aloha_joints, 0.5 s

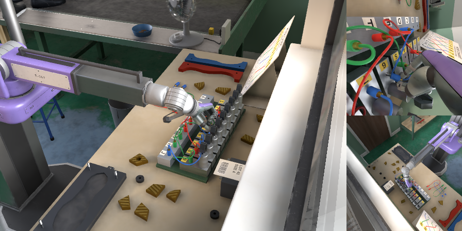R joints -1 88 241 39 -65 -123, 865 119 84, 61 -1 -79, -17 98 -14, 0, tips 16 39 122, 16 61 122, 7 36 87, -9 31 78, -18 32 70. Torso joints 590. Base. Camera 1186 -884 962, -34 72 -61, 92 40 -4
[-0.021, 1.541, 0.241, 0.683, -1.133, -2.150, 0.00, 0.016, 0.039, 0.122, 0.016, 0.061, 0.122, 0.007, 0.036, 0.087, -0.009, 0.031, 0.078, -0.018, 0.032, 0.070, 0.590, 0.000, 0.000, 0.000]

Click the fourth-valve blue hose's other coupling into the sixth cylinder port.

[-0.020, 1.541, 0.241, 0.683, -1.134, -2.150, 0.00, 0.015, 0.043, 0.121, 0.015, 0.063, 0.122, 0.007, 0.036, 0.086, -0.009, 0.032, 0.078, -0.018, 0.032, 0.071, 0.590, 0.000, 0.000, 0.000]
